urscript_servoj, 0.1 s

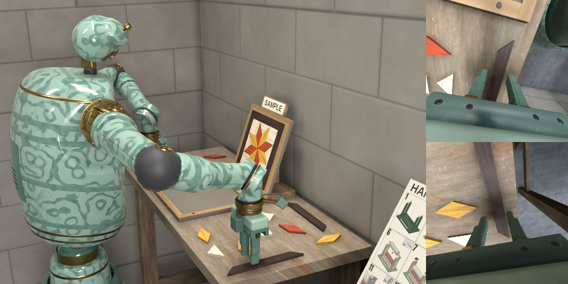R joints 78 90 -89 116 105 -84 49, 365 -454 835, 0 0 -100, 4 -100 0, 39. L joints 104 59 -122 141 -136 84 -29, 317 231 837, 0 0 -100, -100 0 0, 39. Torso joints 274. Base. Camera -174 -1552 1512, 36 88 -30, 92 -39 -3
servoj([1.3661, 1.5664, -1.5600, 2.0174, 1.8312, -1.4700, 0.8639]) # right
rq_move(165) # right
servoj([1.8196, 1.0328, -2.1299, 2.4614, -2.3737, 1.4603, -0.5110]) # left
rq_move(166) # left
set_torso([0.274])
set_base([0.000, 0.000, 0.0000])

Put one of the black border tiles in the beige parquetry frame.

servoj([1.3620, 1.5654, -1.5630, 2.0118, 1.8260, -1.4611, 0.8569]) # right
set_base([0.000, 0.000, -0.0003])
